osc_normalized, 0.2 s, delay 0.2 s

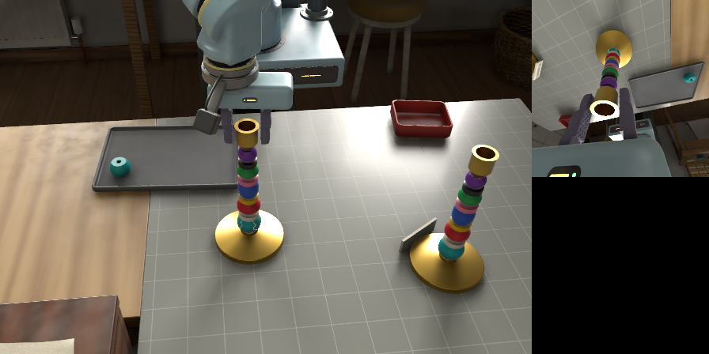R 712 -76 211, -1 0 -100, -13 -99 0, 37. Camera 1293 -91 656, -74 8 -67, 10 100 0

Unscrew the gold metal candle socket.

[-0.004, 0.002, 0.002, 0.001, 0.005, -0.001, 1.00]
